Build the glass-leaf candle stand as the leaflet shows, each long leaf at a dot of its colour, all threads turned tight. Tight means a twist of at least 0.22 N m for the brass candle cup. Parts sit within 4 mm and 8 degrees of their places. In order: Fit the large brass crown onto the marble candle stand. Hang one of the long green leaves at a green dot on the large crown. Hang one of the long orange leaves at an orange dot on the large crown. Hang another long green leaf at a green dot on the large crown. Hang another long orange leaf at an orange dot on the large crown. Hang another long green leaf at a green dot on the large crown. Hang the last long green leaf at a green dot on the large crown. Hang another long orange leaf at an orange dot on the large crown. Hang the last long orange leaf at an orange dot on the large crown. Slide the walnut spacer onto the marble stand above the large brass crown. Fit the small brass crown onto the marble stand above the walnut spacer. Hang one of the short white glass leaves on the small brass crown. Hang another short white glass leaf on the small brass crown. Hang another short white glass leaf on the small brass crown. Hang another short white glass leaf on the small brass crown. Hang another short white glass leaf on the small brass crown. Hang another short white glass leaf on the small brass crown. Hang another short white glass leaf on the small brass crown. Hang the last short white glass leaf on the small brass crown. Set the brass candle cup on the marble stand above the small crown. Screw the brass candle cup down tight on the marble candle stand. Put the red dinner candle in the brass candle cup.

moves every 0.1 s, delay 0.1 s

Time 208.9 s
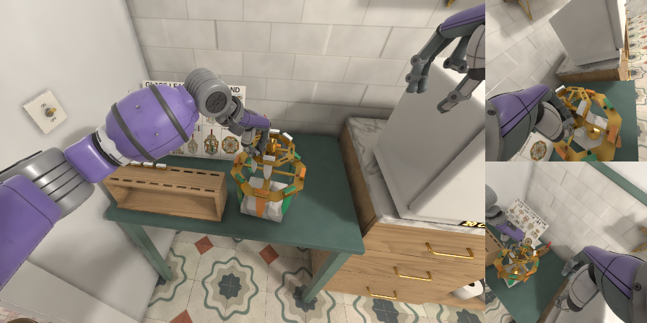C545 R572535327500600500489500599041t515519624i523575625m507575626r490540566e616535264 L510592358502600501422502438009t515467625i524443626m507442626r490458556e429560302

Lt500502500i500498500m500497500
L500500500t500502500i500497500m500497500
L500496500t500508500i500491500m500492500r500501504
L500490500t500506500r500501505
L498482501r500501505
L495477501500498500500i500498500r500501506
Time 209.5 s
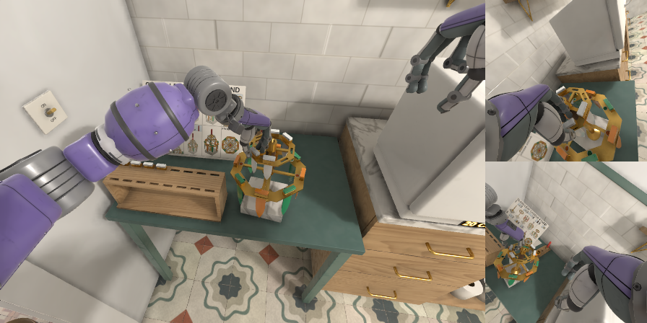C545 R572535327500600500489500599041t515519624i523575625m507575626r490540566e616535264 L510589358502600501422502438026t515474625i524433626m507433626r490459560e429558303

L487480503500496500500i500499499r500501505
L478486505500494500500i500500499
L465495508500490500500
L457504510499488500500r500500501
L453512511499487500500
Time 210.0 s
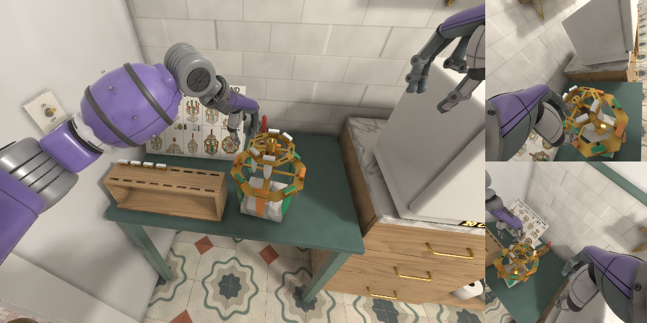C545 R572535327500600500489500599041t515519624i523575625m507575626r490540566e616535264 L497582360502600501430502428028t515475625i524432625m507432626r490460565e420556300

L453515511500487501500e473500484
L453519511500486501500e475500483
L454521511500486500500e478502483
L454522510499486500500e480502483
L453523510499486501500
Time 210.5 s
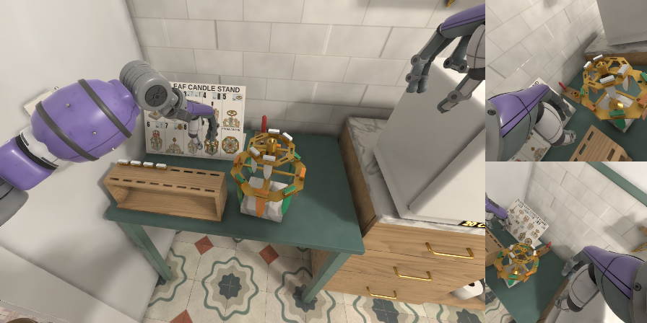C545 R572535327500600500489500599041t515519624i523575625m507575626r490540566e616535264 L472592366502600500451501413028t515475625i524432625m507432626r490460566e407556291

L453522511500486501500
L454523511500486501500
L455522511500486501500
L457523510500487501500
L463525508500489500500
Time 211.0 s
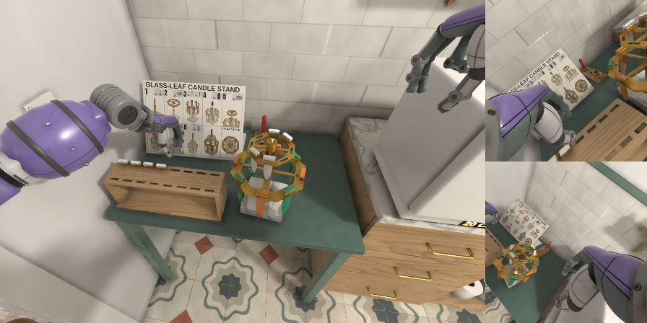C545 R572535327500600500489500599041t515519624i523575625m507575626r490540566e616535264 L446604372500600500476500403028t515475625i524432625m507432626r490460566e401558284

L474526506500492500500
L484529504500495501500
L494528501
L498524500
L499519500
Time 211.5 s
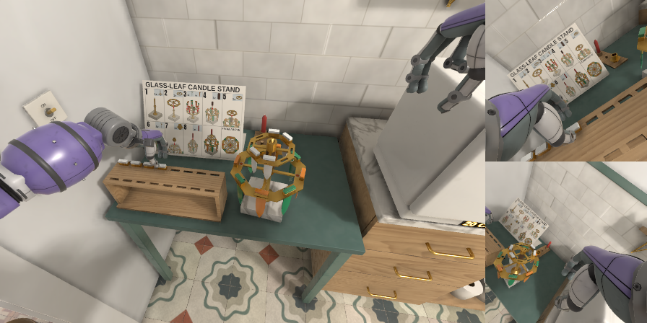C545 R572535327500600500489500599041t515519624i523575625m507575626r490540566e616535264 L436619374500600499486499401028t515475625i524432625m507432626r490460566e402562282

L500511500
L500506500
L500503500
hold
hold
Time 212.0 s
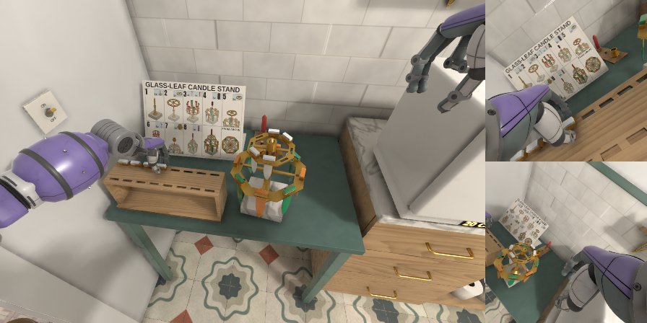C545 R572535327500600500489500599041t515519624i523575625m507575626r490540566e616535264 L436623374500600500486500401028t515475625i524432625m507432626r490460566e403563282

Lt500496500i500502500m499504500
L499501500t500494500i500504500m499506500
L499501500501499500500t500494500i500504500m500506500
L500500500t500495500i500504500m500506500
L500500500500500500500t500494499i500504500m500506499
Lt500494499i500505500m500506499
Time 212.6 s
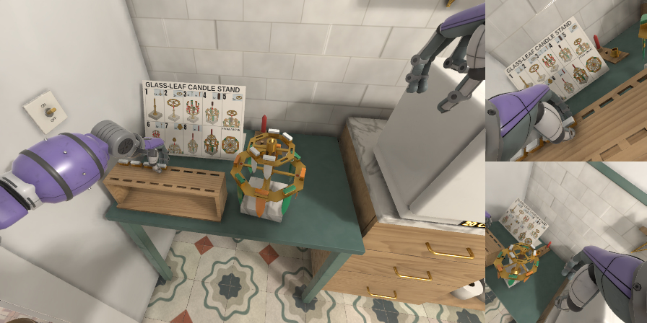C545 R572535327500600500489500599041t515519624i523575625m507575626r490540566e616535264 L436623374500600500486500401014t515468625i524437625m506440626r490460566e403564282

Lt500495500i500505500m500505500
Lt500501500i500505500m500499500
Lt500495498i499502499m500502498
Lt501489496i499503498m500505497r500500497
Lt502484495i499504498m499507497
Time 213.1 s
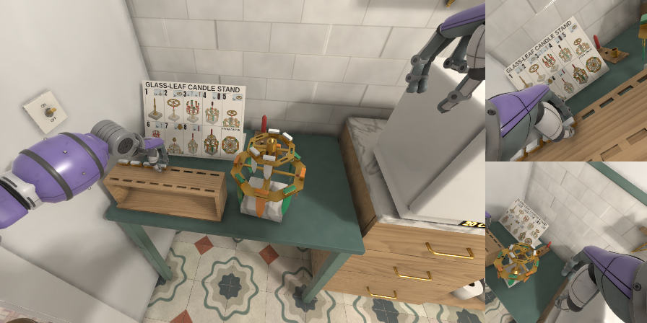C545 R572535327500600500489500599041t515519624i523575625m507575626r490540566e616535264 L436623374500600500486500401009t515466624i524442625m506442625r490460566e403564282

Lt502486495i499505498r500500497
L500497500i499506498m499507497r500500497
L500492500
L500481500t501488496r500500497e494490501
L500471500e492486502
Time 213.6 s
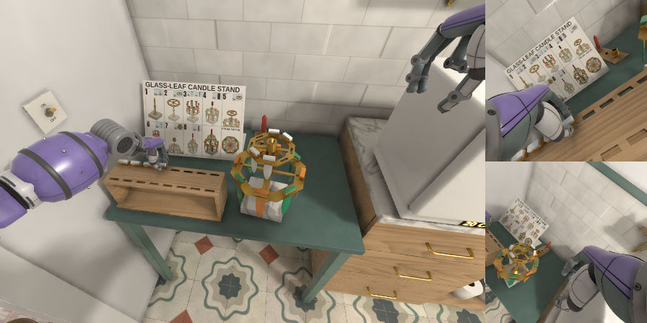C545 R572535327500600500489500599041t515519624i523575625m507575626r490540566e616535264 L436621374500600500486500401008t515464624i524441625m506443625r490460561e402562282

L500462500r500499497
L501458500500502500500
L505458500500505500500
L510465499499508500500r500499498
L517473499499512500500
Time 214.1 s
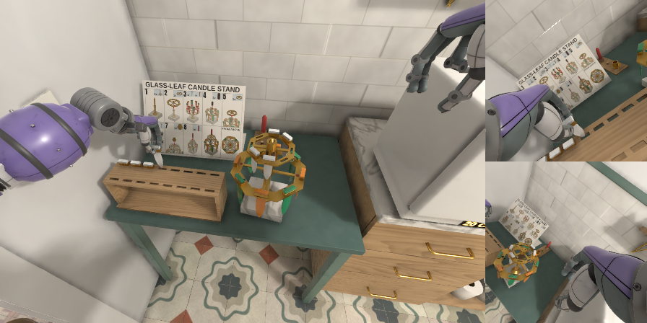C545 R572534327500600500489500599041t515519624i523575625m507575626r490540566e616535264 L437600374500600501481501402008t515464624i524441625m506443625r490459557e399554283

L522479499500515500500
L526483498500517500500
L527484497500518500500
L527486498500518499500
L528486498500519499500
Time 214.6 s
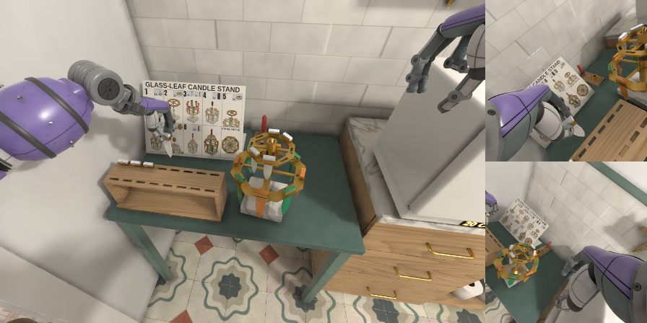C545 R572535327500600500489500599041t515519624i523575625m507575626r490540566e616535264 L450589373500600501453500412008t515464624i524441625m506443625r490458556e403552288

L527485498500518500500
L527485498499518500500
L527485498499518500500
L527485498500518500500
L527485497500518500500
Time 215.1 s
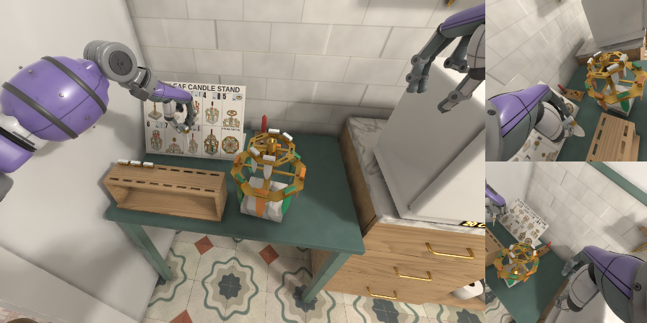C545 R572535327500600500489500599041t515519624i523575625m507575626r490540566e616535264 L465581372500600500426500433008t515464624i524441625m506443625r490458556e411550296

L527485497500518500500
L527485498500518500500
L528485498500518500500
L527486498500518500500e522488515
L527485498500518500500
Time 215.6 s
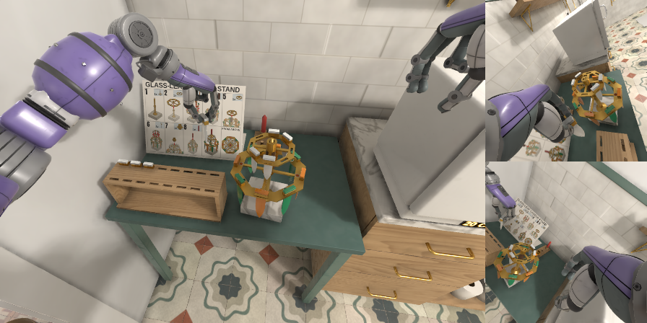C545 R572535327500600500489500599041t515519624i523575625m507575626r490540566e616535264 L480573371500600500407500462008t515464624i524441625m506443625r490458556e422546305

L527485498500518500500
L527486498500517500500t500488496r500499500
L528488498500518500500
L528491497500518500500
L528495498500517500500
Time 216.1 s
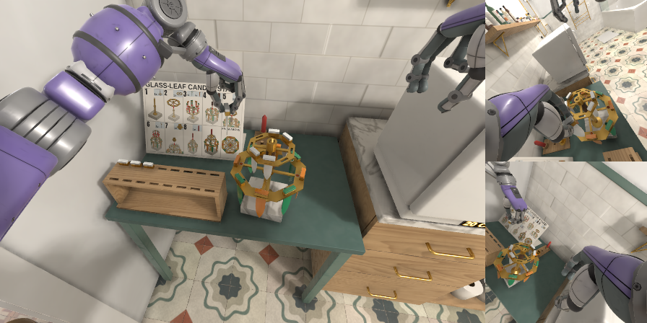C545 R572534327500600500489500599041t515519624i523575625m507575626r490540566e616535264 L495566370500600500400500496008t515464624i524441625m506443625r490457556e439539312

L527499498500516500500
L523504498500515500500
L517508498500513500500
L510510499500509500500
L504511500500505500500
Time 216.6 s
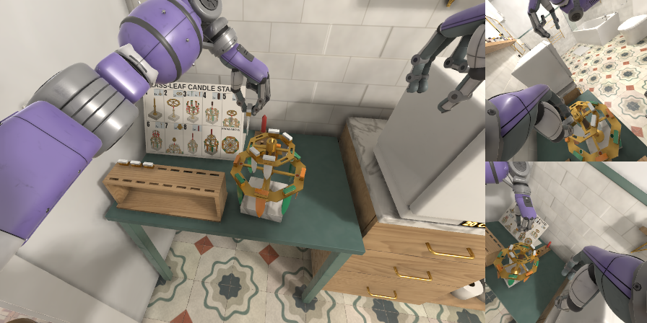C545 R572534327500600500489500599041t515519624i523575625m507575626r490540566e616535264 L507567368500600500403500524008t515464624i524441625m506443625r490457556e454534314

L501509500
L500506500
hold
hold
hold
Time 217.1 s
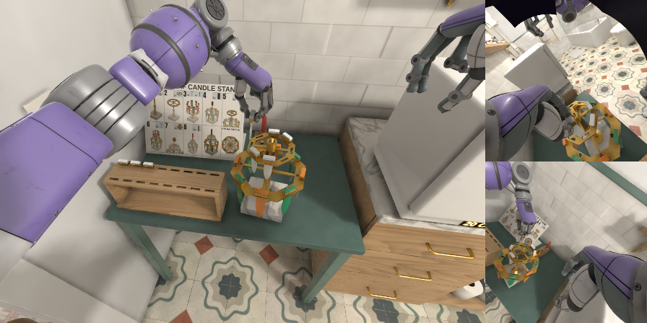C545 R572534327500600500489500599041t515519624i523575625m507575626r490540566e616535264 L508571369500600500404500527008t515464624i524441625m506443625r490457556e455535314

L500501500
L500503500501499499500
L499504500501499497500
L498504499500499496500
L499505499500499497500
L500506500
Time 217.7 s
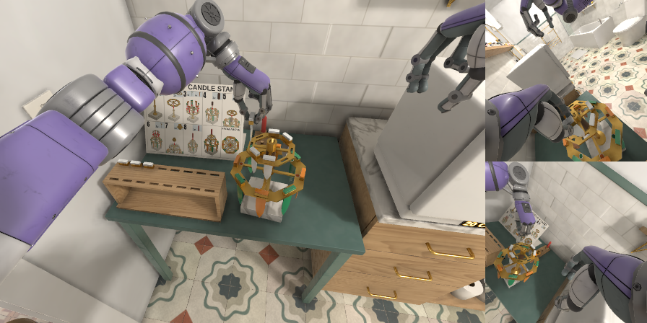C545 R572534327500600500489500599041t515519624i523575625m507575626r490540566e616535264 L508573368505600501403504525008t515464624i524441625m506443625r490457556e452539313

L501505500500499499500
L501506500
L500505500
L500503500
hold
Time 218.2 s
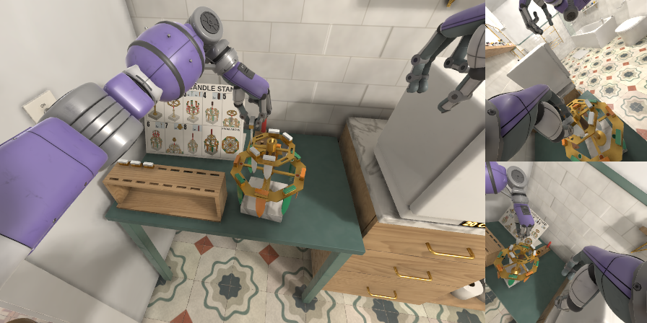C545 R572534327500600500489500599041t515519624i523575625m507575626r490540566e616535264 L508576368506600501403505524008t515464624i524441625m506443625r490457556e451541313

hold
L500502500
L500506500
L500513500
L500520500
L499525499499501501500
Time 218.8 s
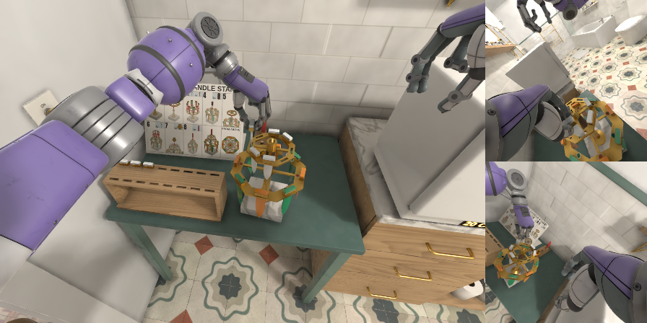C545 R572534327500600500489500599041t515519624i523575625m507575626r490540566e616535264 L508580368506600501403505524008t515464624i524441625m506443625r490457556e452544312

L499525499
L500522499500500500500
L500516499
L500509499
L500505500
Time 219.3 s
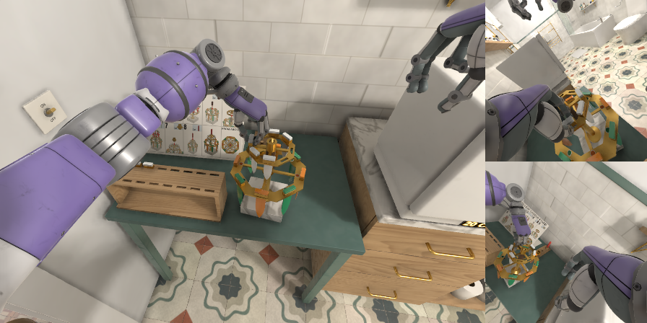C545 R572534327500600500489500599041t515519624i523575625m507575626r490540566e616535264 L508591368505600500403505525008t515464624i524441625m506443625r490457556e452548311

Lt500489497i499507498m500508497
hold
hold
Lt501487496i499505498
L500500500t501490497i499504499m500505498
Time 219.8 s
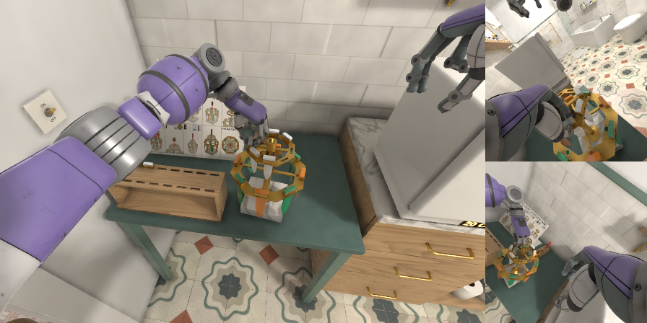C545 R572534327500600500489500599041t515519624i523575625m507575626r490540566e616535264 L508592368505600500403505525008t514465624i524443625m506443625r490457556e453548311

L500501500t500497499i500501499m500502499
Lt500501500i500499500m500499500
Lt500501500i500499500m500499500
Lt500502500i500498500m500498500
Lt500502500i500498500m500498500
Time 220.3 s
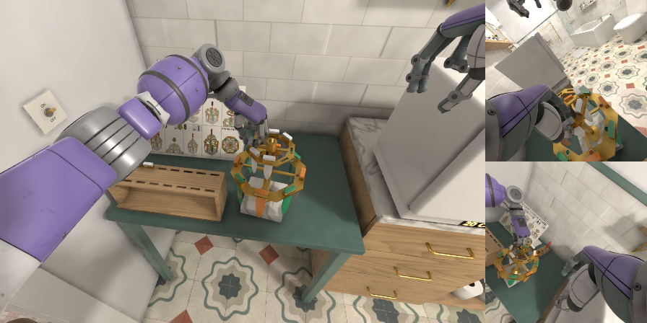C545 R572534327500600500489500599041t515519624i523575625m507575626r490540566e616535264 L508592368505600500403505525012t514467624i524441625m506441626r490457556e453548311

Lt500505500i500494500m500493500r500501502
L500496500t501506500i500493500m500491500r500501505
L500490500r500501505
L499482500500499500500m500497500r500501506e493491502
L496478500500498500500r500501505e490490502
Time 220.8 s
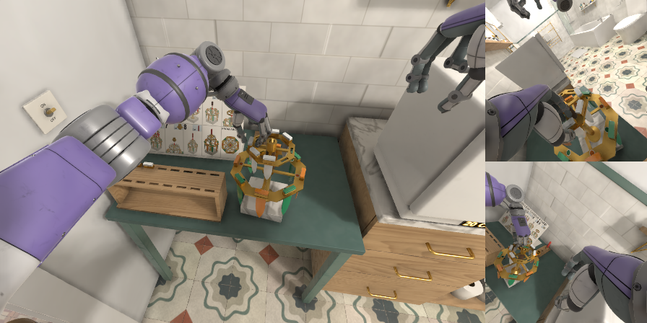C545 R572534327500600500489500599041t515519624i523575625m507575626r490540566e616535264 L508589368505600500403505525026t515474624i524433625m506432626r490458561e451546312

L491480501500495500500r500501504
L486483502500491500500
L478492502499487500500
L472500503499484500500
L469506503499483500500
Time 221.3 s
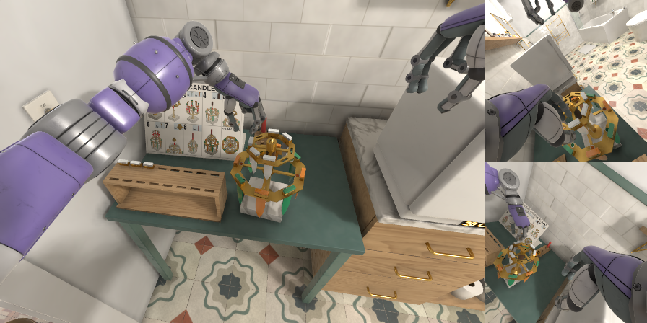C545 R572535327500600500489500599041t515519624i523575625m507575626r490540566e616535264 L500581369505600501400505508027t515474624i524433625m506432626r490460566e439547310

L468507503500482500500
L469509503500482500500
L469511503499482501500
L469512503499482501500
L469511503500482500500
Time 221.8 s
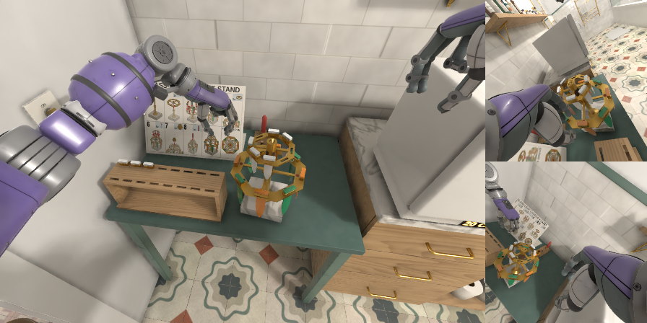C545 R572535327500600500489500599041t515519624i523575625m507575626r490540566e616535264 L482586370503600501403503474027t515474624i524433625m506432626r490460566e422553302

L469512503500482500500e474503484
L469513503499482500500
L470512503499483500500
L469513503500482501500
L469512503500482501500
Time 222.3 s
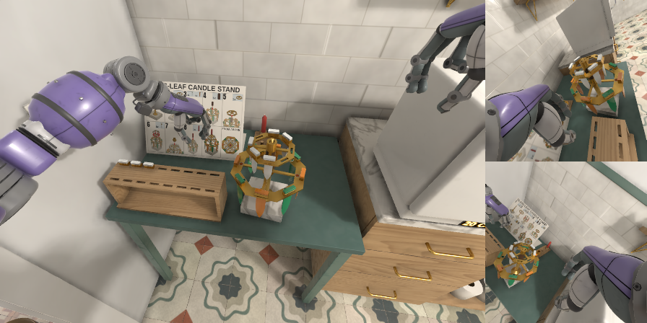C545 R572535327500600500489500599041t515519624i523575625m507575626r490540566e616535264 L465592372503600501418503443027t515474624i524433625m506432626r490460566e410555294

L469512503500482500500
L470512503500482500500
L470512503499482501500
L469512504499482501500
L469512504500482501500
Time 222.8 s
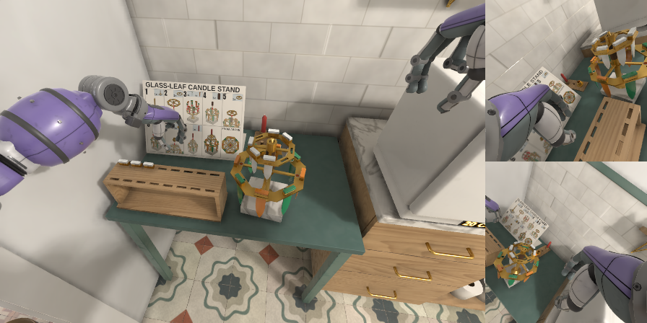C545 R572535327500600500489500599041t515519624i523575625m507575626r490540566e616535264 L448599374501600501442501418027t515474624i524433625m506432626r490460566e403556286

L469513503500482501500
L469513503500482500500
L471513503500483500500
L471514503500483501500
L477517502499486501500
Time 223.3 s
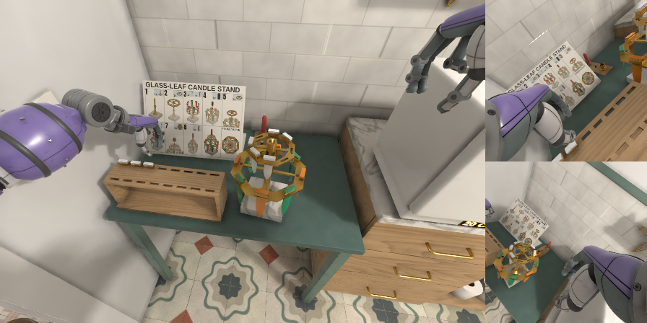C545 R572535327500600500489500599041t515519624i523575625m507575626r490540566e616535264 L432606375501600501472501404027t515474624i524433625m506432626r490460566e399557282

L483522502500490501500
L490526501500494500500
L496526500500497500500e503506500
L499523500
L500517500
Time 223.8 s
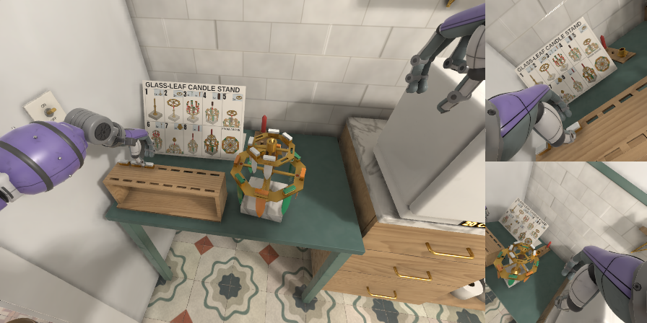C545 R572535327500600500489500599041t515519624i523575625m507575626r490540566e616535264 L425619376500600500486500401027t515474624i524433625m506432626r490460566e400560281

L500511500
L500506500
hold
hold
hold
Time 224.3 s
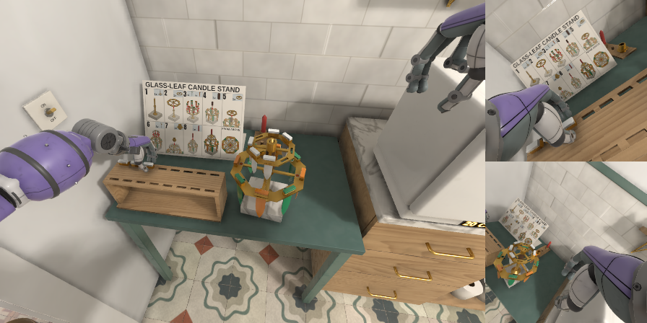C545 R572535327500600500489500599041t515519624i523575625m507575626r490540566e616535264 L425623376500600500486500401027t515474624i524433625m506432626r490460566e401562281

L499501500t500495500i500504501m500505500
hold
L499501500t500495500i500505500m500506500
Lt500496500i500507500m500506500
Lt500496500i500507500m500506500
Lt500496500i500506500m500506500
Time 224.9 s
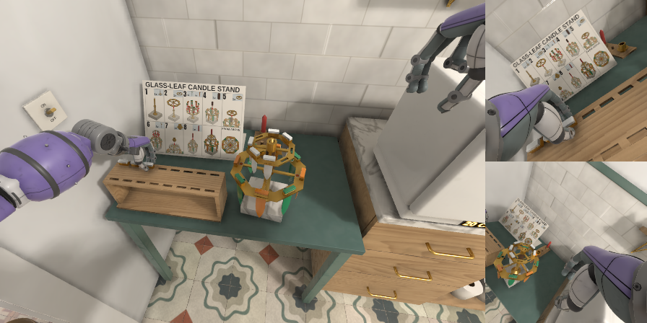C545 R572535327500600500489500599041t515519624i523575625m507575626r490540566e616535264 L425623376500600500486500401013t515468624i524440626m506440626r490460566e401562281

Lt500498500i500507499m500506499
Lt500496499i499504499m500502499
Lt501490497i499505498m500503498r500500498
Lt502484494i498506497m500505496r500500497
Li498507497m499506497r500500497
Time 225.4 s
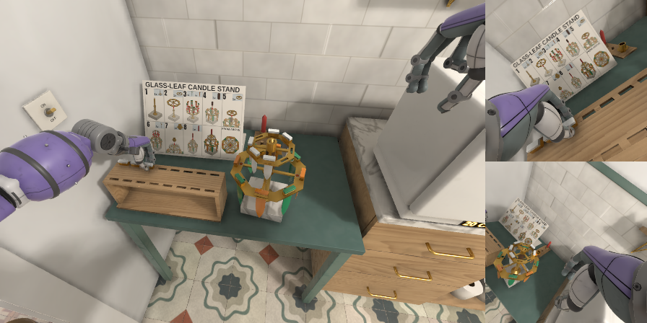C545 R572535327500600500489500599041t515519624i523575625m507575626r490540566e616535264 L425623376500600500486500401008t515466625i524444626m506443626r490460565e401562281

Lt501485495i498509497m499508497r500500497
L500497500r500500497
L500492500r500500497
L500482501
L500472500r500499497
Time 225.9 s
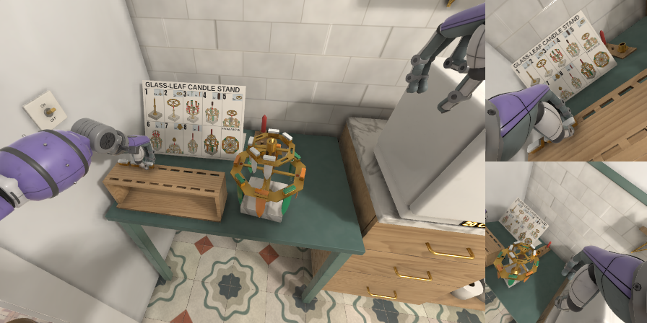C545 R572535327500600500489500599041t515519624i523575625m507575626r490540566e616535264 L425621376500600500486500401007t515466624i524444626m506443626r490459560e400560281

L501461500500501500500
L503455500499502500500
L510456498499505500500r500499498
L517462496500508500500
L526470494500512500500
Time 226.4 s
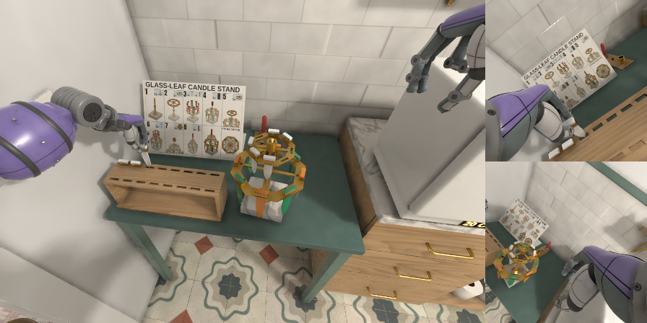C545 R572535327500600500489500599041t515519624i523575625m507575626r490540566e616535264 L428600375500600500481500402007t515466624i524444626m506444626r490458556e397553282

L534475492499516500500
L539480491499517500500
L541481491500518500500
L542481490500518500500
L541481490499518499500e511495514
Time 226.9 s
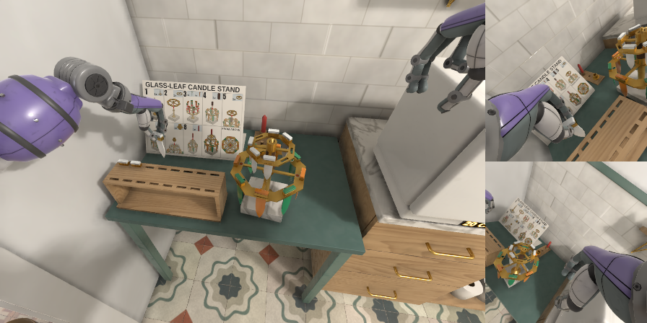C545 R572535327500600500489500599041t515519624i523575625m507575626r490540566e616535264 L447587371499600500452500412007t515466624i524444626m506444626r490458556e401552287

L542480490499518499500
L541481491500518500500
L542481490500519500500
L541481490500518500500
L542481490500518499500
